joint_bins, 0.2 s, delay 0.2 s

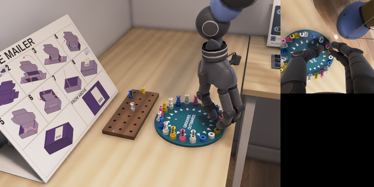R joints 137 34 -117 128 -69 39 39, 534 -134 47, -13 -3 -99, -79 61 9, 21, tips 0 -23 177, 15 21 178, -15 21 178. Torso joints 313. Base. Camera 477 541 538, 33 -78 -53, -93 -36 -5

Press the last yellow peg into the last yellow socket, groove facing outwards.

131 127 127 123 124 132 110 35 128 128 128 128 128 128 128 128 128 128 128 128 128
